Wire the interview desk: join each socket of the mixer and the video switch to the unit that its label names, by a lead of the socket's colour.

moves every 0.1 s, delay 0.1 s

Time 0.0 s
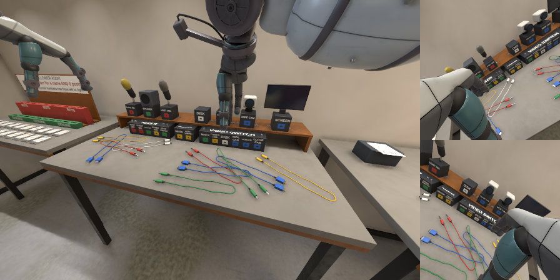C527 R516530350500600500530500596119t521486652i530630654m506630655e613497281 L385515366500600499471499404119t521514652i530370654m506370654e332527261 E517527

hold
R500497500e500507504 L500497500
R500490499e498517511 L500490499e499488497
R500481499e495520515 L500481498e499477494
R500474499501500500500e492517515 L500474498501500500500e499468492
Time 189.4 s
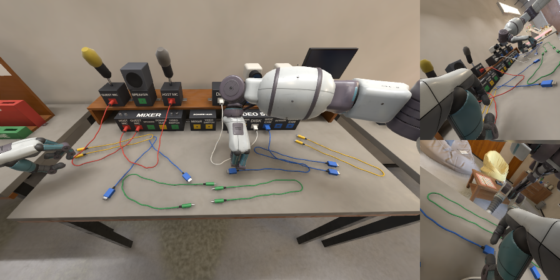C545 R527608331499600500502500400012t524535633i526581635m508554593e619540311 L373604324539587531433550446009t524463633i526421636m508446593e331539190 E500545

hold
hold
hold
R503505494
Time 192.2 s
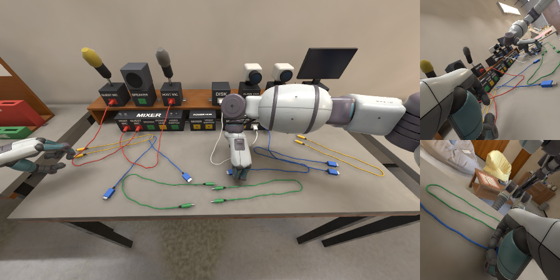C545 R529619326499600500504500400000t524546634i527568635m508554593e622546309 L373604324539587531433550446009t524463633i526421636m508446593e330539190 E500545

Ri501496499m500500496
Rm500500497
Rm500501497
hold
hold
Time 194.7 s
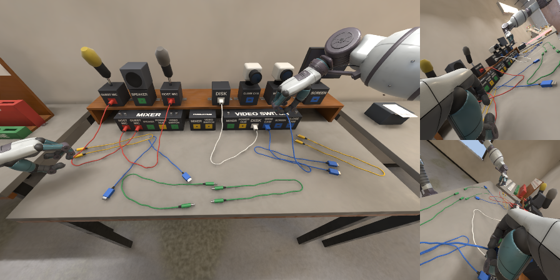C545 R576581372494600504401495488000t524546633i528567636m509555586e653530279 L373603324539587531433550446009t524463633i526421636m508446593e330539189 E500545

R525512532502522501500e504501494
R515511530502514500500
R505509527
R500508522
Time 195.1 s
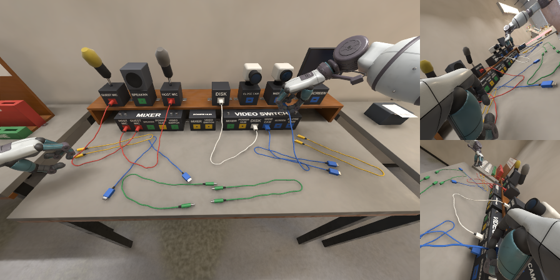C545 R585585383494600507401493515000t524546633i528567636m509555586e654531276 L373603324539587531433550446009t524463633i526421636m508446593e330539190 E500545

R498504513
R499502505
hold
hold
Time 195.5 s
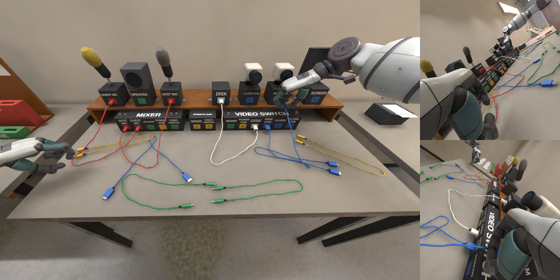C545 R585587389495600507401494516000t524546633i528567636m509555586e652532280 L373604324539587531433550446009t524463633i526421636m508446593e330539189 E500545

hold
R499500506500501499500
R500500511
R500500513
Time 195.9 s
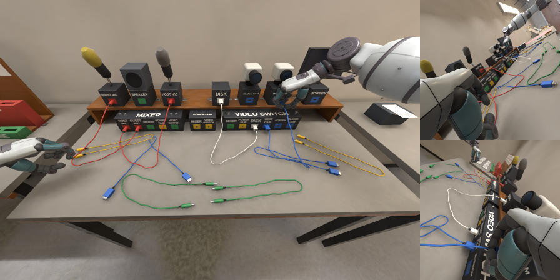C545 R585587390496600508402495517000t524546633i528567636m509555586e651532281 L373604324539587531433550446009t524463633i526421636m508446593e330539190 E500545

R500501511500500499500
R499500509
R498499508
hold
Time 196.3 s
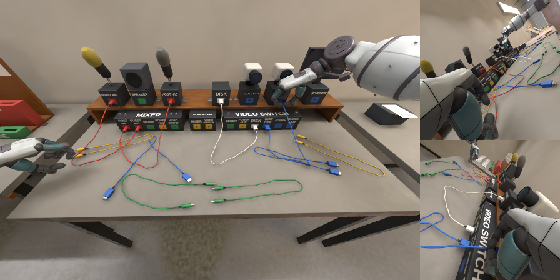C545 R585587394497600507402495517000t524546634i528566635m509555586e648532285 L373604324539587531433550446009t524463633i526421636m508446593e330539189 E500545

R499499503
hold
hold
hold
R499500502501501499500
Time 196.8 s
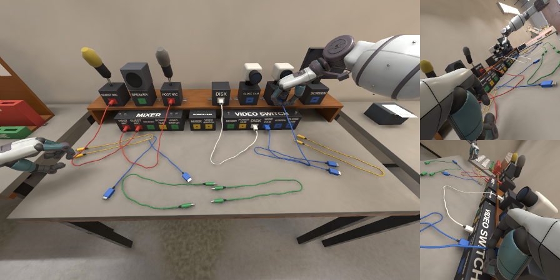C545 R585587395497600508402495517000t525546634i528566635m509555586e648532286 L373603324539587531433550446009t524463633i526421636m508446593e330539190 E500545

R499500503502502499500m500500501
R500500505503503498500
R501500508e499495500
R501500511502501499500
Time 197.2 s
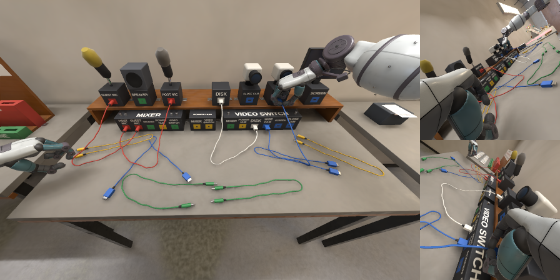C545 R585587396499599511402497519000t526546634i528566635m509555587e648532285 L373603324539587531433550446009t524463633i526421636m508446593e330539190 E500545

R501500514501501500500
R502500514
R501498512
R500498513
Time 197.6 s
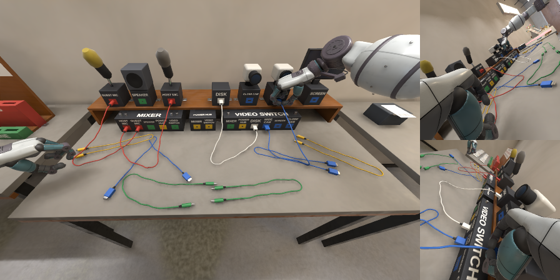C545 R585587398499599511402497519000t526546634i529566636m509555587e647532287 L373604325539587531433550446009t524463633i526421636m508446593e330539190 E500545

R499500513
R501502514
R503503513
R505502513
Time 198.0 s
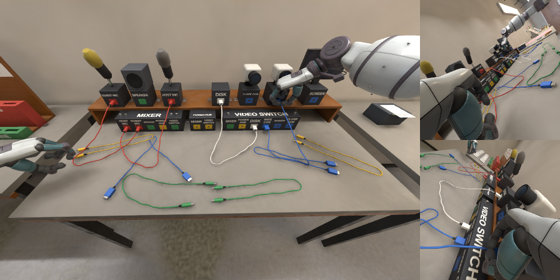C545 R585587399499599512402497519000t526545634i529565635m509555587e647532288 L373604325539587532433550446009t524463633i526421636m508446593e330539191 E500545

R506500514
R504500514
R502500514
hold
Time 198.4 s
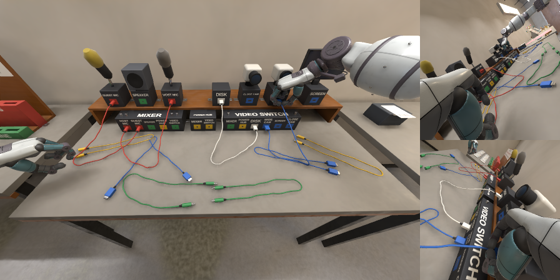C545 R585587399499599512402497519000t526545634i529566635m509555587e647533287 L373604325539586531433550446009t524463633i526421636m508446593e330539191 E500545

hold
hold
R501500507
R499500500m500500501
R499500499t498502499i499501499m500500502
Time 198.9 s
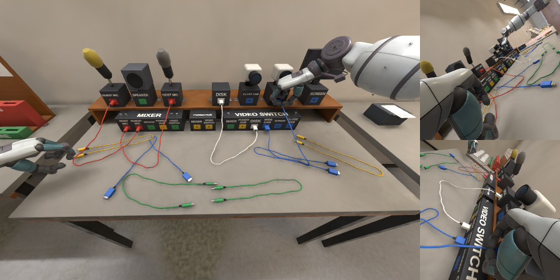C545 R585587398499599513402497519000t526545634i529566635m509555587e648532286 L373604325539587531433550446009t524463633i526421636m508446593e330539190 E500545

Rt499496499i499508500m500500504
Rt499493500i498512500m500500505
R498500502499500500500t499492501i498512501
R499500501t499495500i498510500
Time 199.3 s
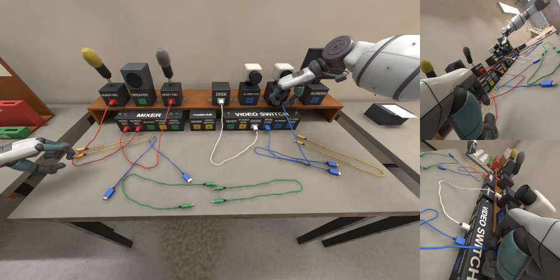C545 R585587397499599512402497520003t525541633i527574635m509554592e649532285 L373604324539587531433550446009t524463633i526421636m508446593e330539190 E500545

Ri500503500
hold
R500499499i500498500
R500493492e504493495
R501487483e510491486
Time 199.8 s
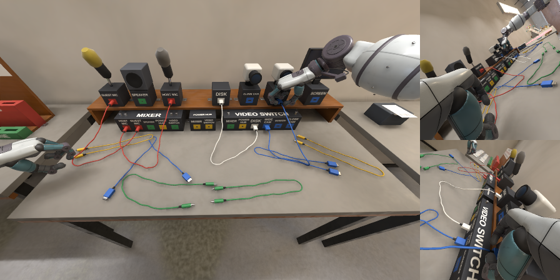C545 R585587397499599511402497520009t524538633i526579635m508555593e648532285 L373604324539587531433550446009t524463633i526421636m508446593e330539190 E500545

R505481473500495500500e513492482
R511481468499489500500t501498500i500502500e512496483
R518485465497481500500e509500487
R524490465496475499500t500498500e505501493
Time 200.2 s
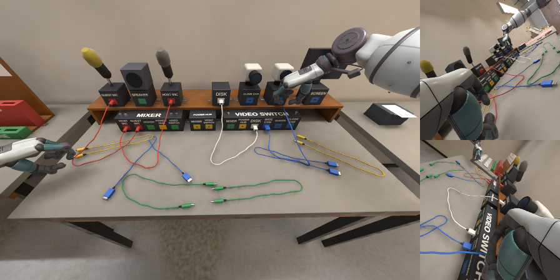C545 R587581388499599511401497513009t524537633i526579635m509555593e653529279 L373604324539587531433550446009t524463633i526421636m508446593e330539190 E500545

R528499467496471499500e502501497
R528507471496469499500e498502503
R527521477496469498500e495505507
R526533483496470497500
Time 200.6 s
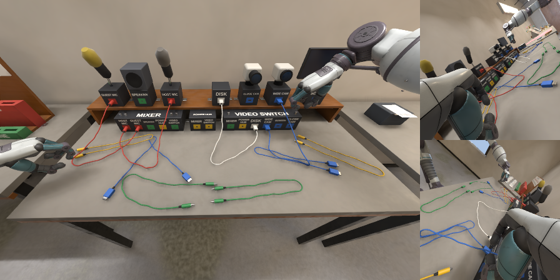C545 R597579374497600507403498477012t524535633i526581635m509555593e655530276 L373604324539587531433550446009t524463633i526421636m508446593e330539190 E500545

R525543489496472497500
R523546493497475497500
R520547494497478497500e489512516
R517544495498481497500e491511512
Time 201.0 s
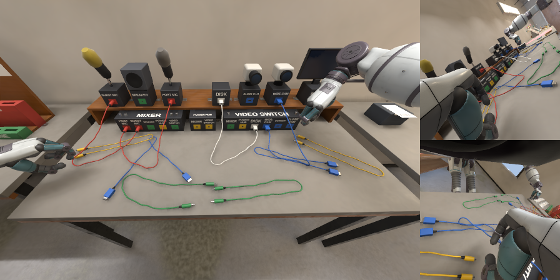C545 R606592369497600503416499445012t524535633i526581635m509555593e652535281 L373604324539587531433550446009t524463633i526421636m508446593e330539190 E500545

R511537497499487498500e493509509
R504530499
R501517501
hold
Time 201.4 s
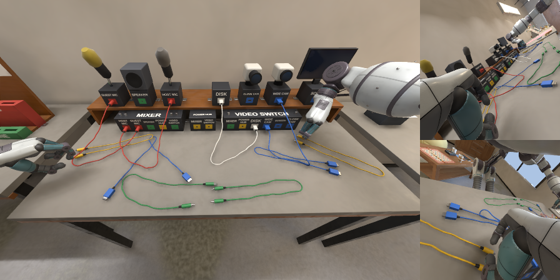C545 R612609367499600500431500428012t524535633i526581635m509555593e649539284 L373604324539587531433550446009t524463633i526421636m508446593e330539189 E500545

hold
hold
hold
R498505492
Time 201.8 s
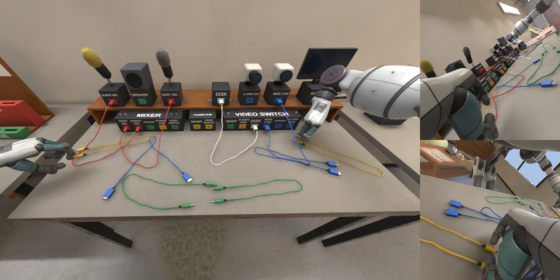C545 R612611367500600500431500428012t524535633i526581635m509555593e649540285 L373604324539587531433550446009t524463633i526421636m508446593e330539190 E500545

R496511485
R496515483500501500500
R497515488
R498516494
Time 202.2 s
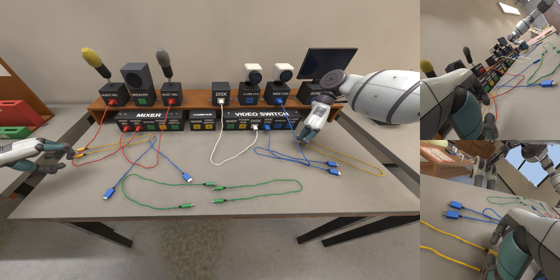C545 R610614363500600500430500428012t524535633i526581635m509555593e651541281 L373604324539587531433550446009t524463633i526421636m508446593e330539190 E500545

R500515498
R500509500
hold
hold
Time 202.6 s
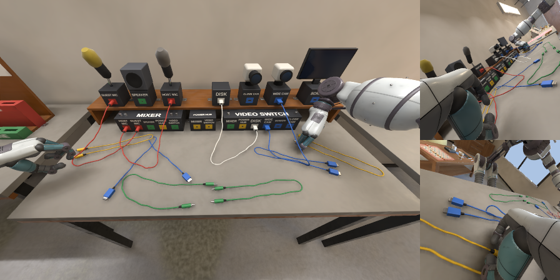C545 R610619361500600500430500429012t524535633i526581635m509555593e652543280 L373604324539587531433550446009t524463633i526421636m508446593e330539190 E500545

Rt500502500i500499500
Rt500505500i500496500
hold
Ri500496500
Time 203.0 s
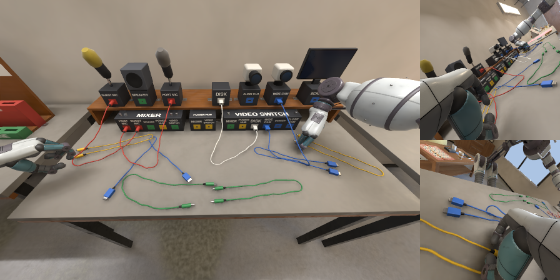C545 R610620361500600500430500429010t524537633i526579635m509555593e652543280 L373604324539587531433550446009t524463633i526421636m508446593e330539190 E500545

Ri500496500
Rt500502500i501496500
Rt500503500i501496500
Rt500504500i501496501
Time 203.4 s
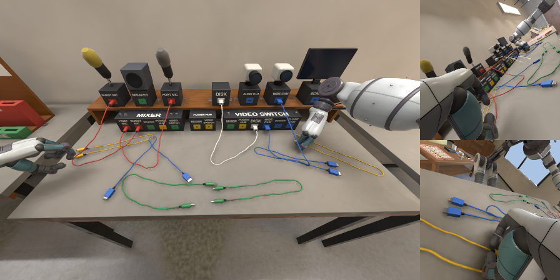C545 R610620361500600500430500429004t524540633i527574635m509555593e652543280 L373604324539587531433550446009t524463633i526421636m508446593e330539190 E500545

Rt500504500i500496501
Rt500504500i500496501
Rt500504500i500495500
Rt500504500i501495500
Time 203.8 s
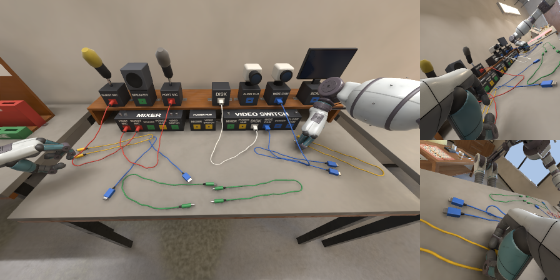C545 R610619361500600500430500429000t525544633i527569635m509555593e652543280 L373604324539587531433550446009t524463633i526421636m508446593e330539190 E500545

Rt500499500i500499500
Rt500503498i500497498m500500499
Rt500507496i501494496m500499496
Rt501510496i502492496
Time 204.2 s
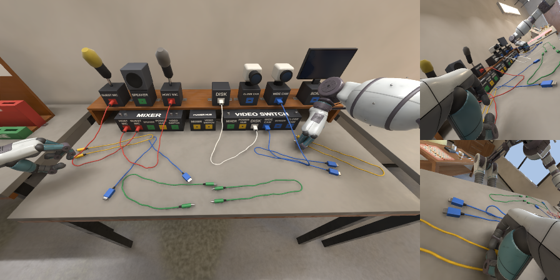C545 R610619361500600500430500429000t525545634i528567636m509555593e652543280 L373604324539587531433550446009t524463633i526421636m508446593e330539190 E500545

Rm500500496
Rt501506497i501494497m500500496
Rt500503499i500497499m500500496
Rm500500496
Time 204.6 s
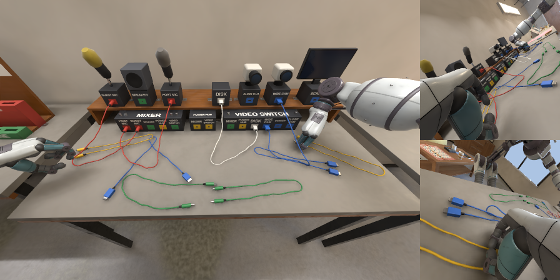C545 R610620361500600500430500429000t525547633i529566635m509554588e652543280 L373604324539587531433550446009t524463633i526421636m508446593e330539190 E500545

Rm500500498
R500497500
R500489500e501493499
R499478499500501500500m500500501e502489499
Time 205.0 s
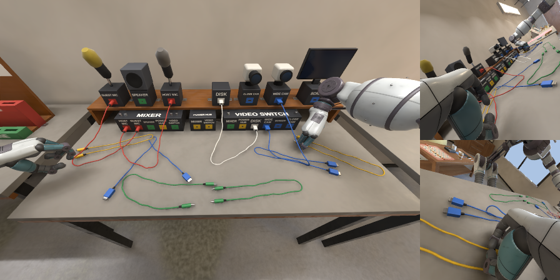C545 R610619361500600500430500429000t524546633i528566636m509554584e652543280 L373604324539587531433550446009t524463633i526421636m508446593e330539190 E500545

R498466496e505486494
R495461486500504500500e511487485
R490461474500509500500m500500501e518489473
R485465464500513501500e522490464
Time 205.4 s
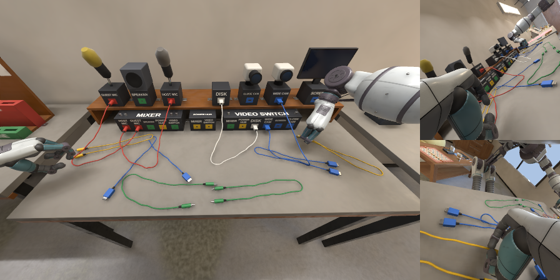C545 R609607359500600501428501430000t524546633i528566636m509554585e654538277 L373604324539587531433550446009t524463633i526421636m508446593e330539189 E500545

R480468461500515501500e522491460
R472473465500517501500e518493464
R462480473500518501500e513496472
R453488483500519502500e507499484
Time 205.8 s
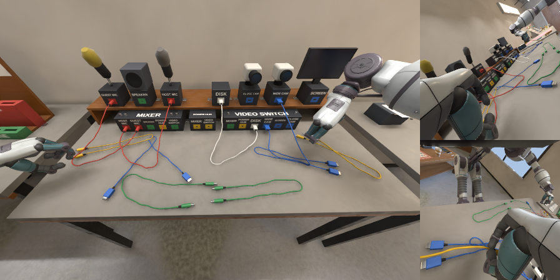C545 R601595345501600501416501446000t524546633i528566636m509554586e662535262 L373604324539587531433550446009t524463633i526421636m508446593e330539190 E500545

R447495491500520502500e503499494
R445501496500520502500e499500502
R444506498500520501500e498500505
R444510499501519502500e495501510
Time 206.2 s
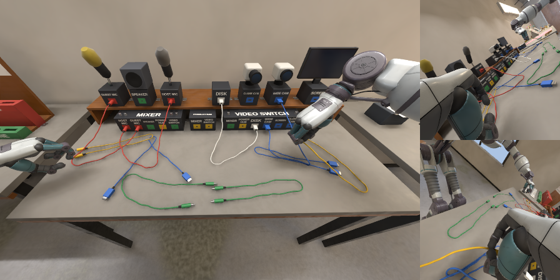C545 R581591340501600502405501470000t524546633i528566636m509554586e664533258 L373603324539587531433550445009t524463633i526421636m508446593e330539189 E500545

R445516499501519502500e495502511
R447519501501518502500e492503516
R448521504501518501500e490503520
R453523514502516501500e486503526
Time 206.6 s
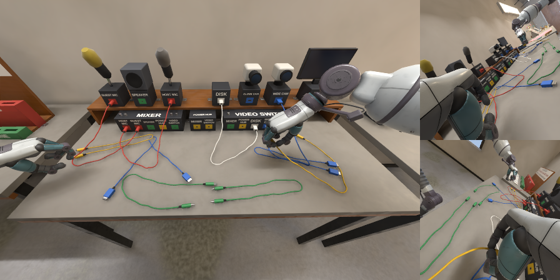C545 R560597340501600502400501496000t524546633i528566636m509554586e662534264 L373604324539587531433550446009t524463633i526421636m508446593e330539190 E500545

R462523527502513501500e482504532
R474521540501509501500e480505534
R487519548e478507534
R495512548e480506528
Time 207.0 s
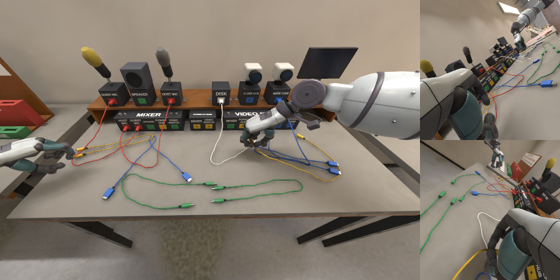C545 R545605349501600502401501514000t524546633i528566636m509554586e655534276 L373603324539587531433550445009t524463633i526421636m508446593e330539189 E500545

R499510541e484506521
R500509532e486506518
R500508526e488505515
R499505518e491503511
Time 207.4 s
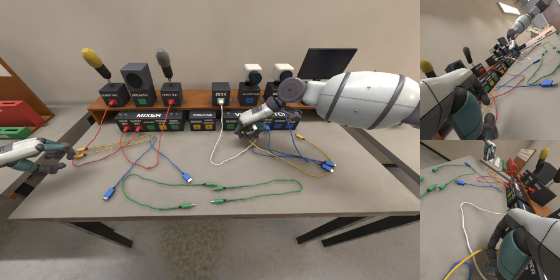C545 R543610366501600502401500515000t524546633i528566636m509554586e647538286 L373604325539587531432550446009t524463633i526421636m508446593e330539190 E500545

R499501510
R500501502501500500500
hold
hold
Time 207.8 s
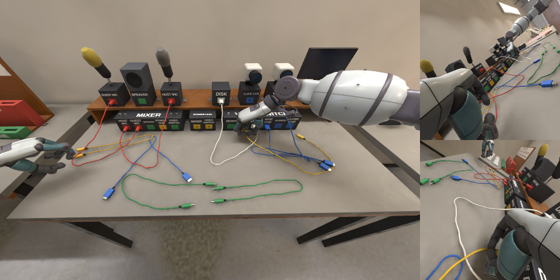C545 R543611370501600503401500515000t524546633i528566636m509554586e645538289 L373604324539587531433550446009t524463633i526421636m508446593e330539189 E500545

hold
R500503506500502500500
R501505511500503500500
R501506514500503500500
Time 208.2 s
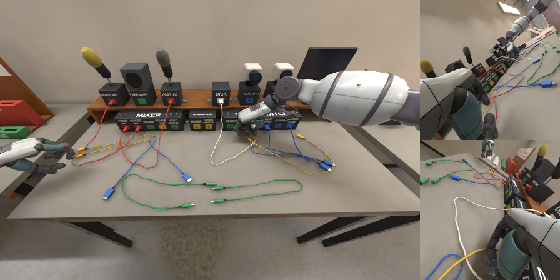C545 R543611371501600503401500515000t524546633i528566636m509554586e645538289 L373604324539587531433550446009t524463633i526421636m508446593e330539190 E500545

R501504513500502500500
R499502510
R497500508
hold
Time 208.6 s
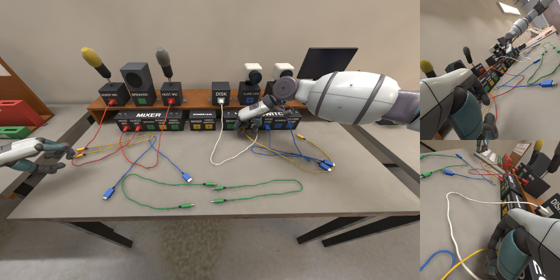C545 R544613376501600503402500518000t524546633i528566636m509554586e643540291 L373604324539587531433550446009t524463633i526421636m508446593e330539189 E500545

hold
hold
hold
R500500502502500499500m500500501
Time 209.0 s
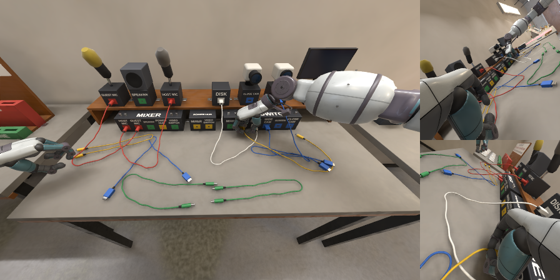C545 R543613377501600503402500518000t524546633i528566636m509554586e642540292 L373604324539587531433550446009t524463633i526421636m508446593e330539190 E500545

R500499502505501499500
R500499502506501499500
R500499502506500499500m500500501
R500500503505500499500
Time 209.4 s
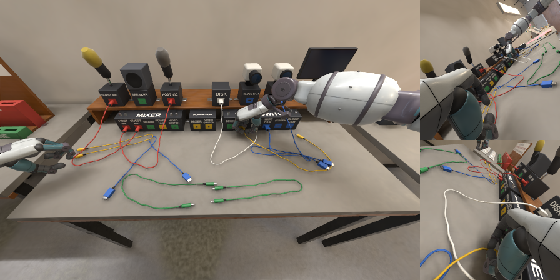C545 R543613377502600509402500519000t525546633i528566636m509554587e643539291 L373604324539587531433550446009t524463633i526421636m508446593e330539190 E500545

R500500504505500499500e501495499
R501499508
R502497512
R502496512
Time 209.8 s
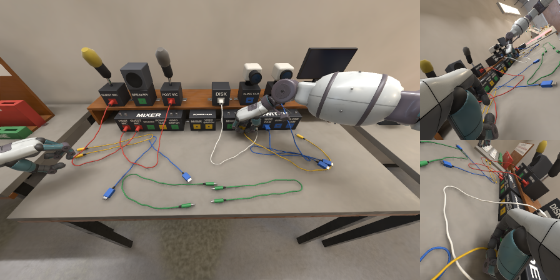C545 R543613378503599514402500519000t525546633i528566636m509554587e644538290 L373604324539587531433550446009t524463633i526421636m508446593e330539190 E500545

R502495511501501500500t499505498i500495497
R500498510
R499500510t499507497i500494496m500500499
R501502510
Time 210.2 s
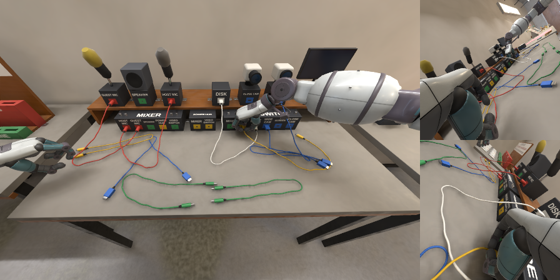C545 R543612380503599514402501519000t525545633i528566636m509554587e643538292 L373603325539587531433550446009t524463633i526421636m508446593e330539190 E500545

R504502510t500508497i502493496m500500498
R506500510
R506497510t500509496i501492495m500500498
R504497509
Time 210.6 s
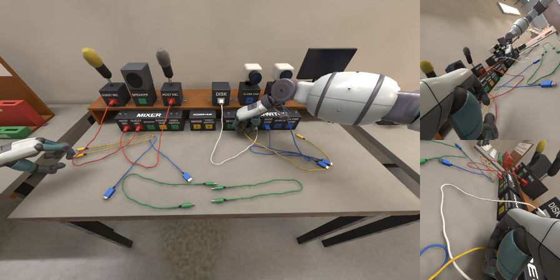C545 R543613380503599515402500519000t526546633i529566636m508554586e643539292 L373604325539587531433550446009t524463633i526421636m508446593e330539190 E500545

R502497509t500510496i501491495m500501498
R502497510
Rt500511495i502490494
hold
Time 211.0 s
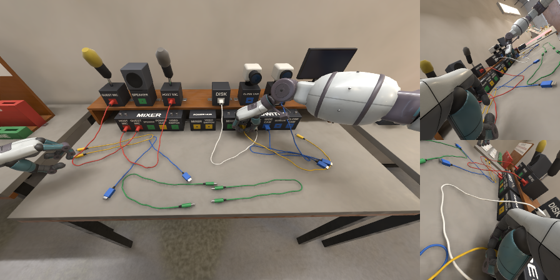C545 R543613380503599514402500519000t526546633i529566636m508555584e643539292 L373603325539587531433550446009t524463633i526421636m508446593e330539190 E500545

Rt500512494i501489493m500500498
hold
R501498507t500513493i502488492
R500499502
R499500499t500512494i501489493
Rt499504497i500498496m500499504
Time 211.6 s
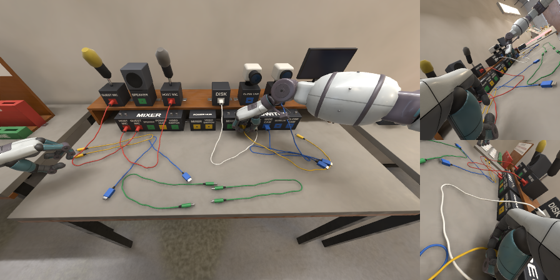C545 R543613380503599515402500519000t526546633i529566636m508555582e643539291 L373604324539587531433550446009t524463633i526421636m508446593e330539190 E500545

Rt499494500i498509499m500499509
Rt500491501i499512499m500501507
Rt499490501i498513500m500501505
Ri499506501m500500503
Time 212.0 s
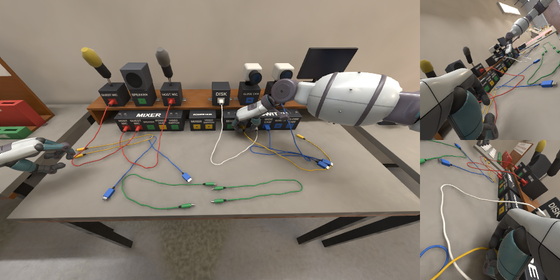C545 R543613379503599515402500519001t525543633i527573635m508554589e644539291 L373604324539587531433550446009t524463633i526421636m508446593e330539190 E500545

Rt500498500m500500503
Rt500501500m500500503
R500494497m500500503e501494499
R500483492m500500503e504489495
